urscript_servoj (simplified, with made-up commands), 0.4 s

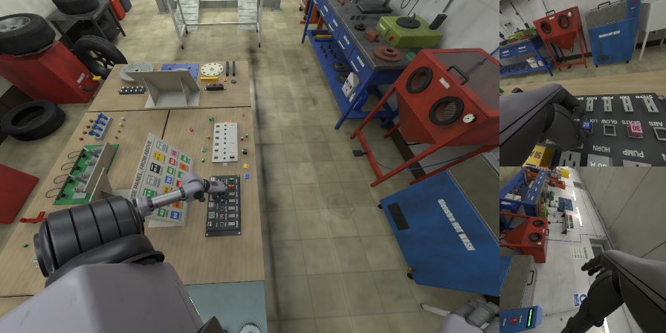R joints -11 52 135 154 46 -163, 509 -376 1269, 72 -62 -30, 67 53 52, 96, tips 15 -12 123, 26 105 124, 5 106 125, -16 106 122, -40 102 103. L joints -34 35 107 52 -39 -5, 260 362 895, -14 -28 -95, -98 15 11, 1, tips 12 -36 123, 21 -59 126, 5 -45 63, -12 -43 56, -28 -40 51. Torso joints 667. Base. Camera 201 51 1763, 31 38 -87, 78 -63 0
right: servoj([-0.1988, 0.9007, 2.3512, 2.6927, 0.8060, -2.8455])
right: rq_move(0)
right: set_thumb([0.015, -0.012, 0.123])
right: set_index([0.026, 0.105, 0.124])
right: set_middle([0.005, 0.106, 0.125])
right: set_ring([-0.016, 0.106, 0.122])
right: set_little([-0.040, 0.102, 0.103])
left: servoj([-0.5999, 0.6154, 1.8589, 0.9027, -0.6794, -0.0817])
left: rq_move(251)
left: set_thumb([0.012, -0.036, 0.123])
left: set_index([0.021, -0.059, 0.126])
left: set_middle([0.005, -0.045, 0.063])
left: set_ring([-0.012, -0.043, 0.056])
left: set_little([-0.028, -0.040, 0.051])
set_torso([0.667])
set_base([0.000, 0.000, 0.0000])

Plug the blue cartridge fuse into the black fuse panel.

left: servoj([-0.6682, 0.7092, 1.9694, 0.8639, -0.6608, 0.0611])
left: rq_move(239)
left: set_thumb([0.013, -0.033, 0.123])
left: set_index([0.022, -0.062, 0.125])
set_base([0.000, 0.000, -0.0002])
